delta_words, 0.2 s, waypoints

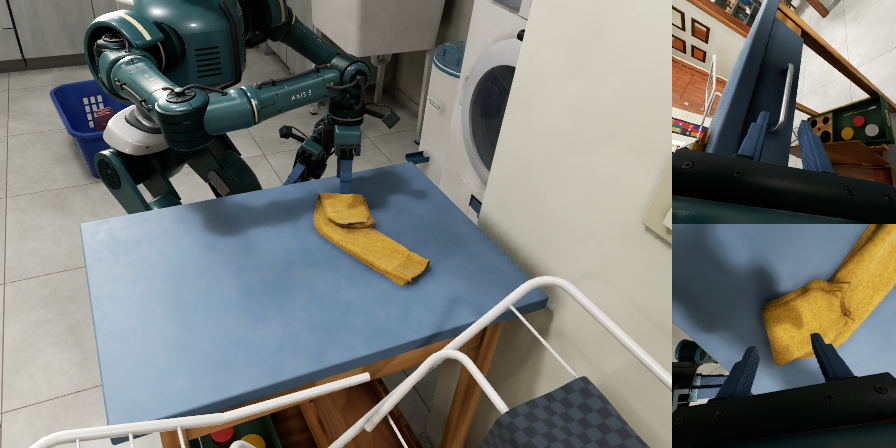R 47 613 967, 1 99 -13, 6 -13 -99, 64. L -74 731 1093, -44 28 -85, -16 91 38, 36. Base. Camera 1494, 3 60 80, 100 -5 0

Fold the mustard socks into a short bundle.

R down 9 tipaway 0 L right 0 tipaway 0 B500500500
